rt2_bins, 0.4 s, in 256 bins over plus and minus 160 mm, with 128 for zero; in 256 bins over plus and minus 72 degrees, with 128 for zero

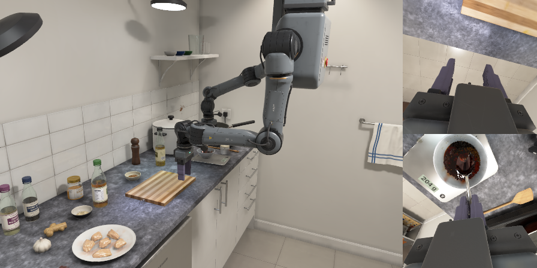R 565 -377 140, -5 -13 -99, 94 -34 0, 9. L 411 251 155, 0 0 -100, 8 -100 0, 55. Base. Camera -198 1371 708, 41 -87 -28, -90 -43 1

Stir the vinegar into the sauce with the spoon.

0 104 117 128 128 128 128 255 128 128 128 128 128 128 105 128 128 128
